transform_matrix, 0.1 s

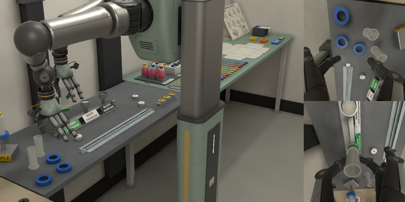R 497 137 171, -3 1 -100, -100 0 3, 27, tips 0 -27 145, 23 80 145, 0 18 146, -23 79 145. L 315 398 137, 0 0 -100, 100 1 0, 66, tips 0 42 141, 23 -103 129, 0 -41 142, -23 -102 130. Base. Camera -738 1305 806, 51 -77 -38, -84 -55 -1
right matrix: 0.000 -1.000 -0.029 0.497 -1.000 0.000 0.008 0.137 -0.008 0.029 -1.000 0.171; gripper: 0.027; thumb: 0.000 -0.027 0.145; index: 0.023 0.080 0.145; middle: 0.000 0.018 0.146; ring: -0.023 0.079 0.145
left matrix: -0.006 1.000 -0.001 0.315 1.000 0.006 0.001 0.398 0.001 -0.001 -1.000 0.137; gripper: 0.066; thumb: 0.000 0.042 0.141; index: 0.023 -0.103 0.129; middle: 0.000 -0.041 0.142; ring: -0.023 -0.102 0.130
base: 0.000 0.000 0.000

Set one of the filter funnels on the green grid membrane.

right matrix: 0.000 -1.000 -0.029 0.497 -1.000 -0.001 0.008 0.137 -0.008 0.029 -1.000 0.168; gripper: 0.012; thumb: 0.000 -0.011 0.139; middle: 0.000 -0.007 0.135
left thumb: 0.000 0.043 0.141; index: 0.023 -0.102 0.129; ring: -0.023 -0.104 0.128
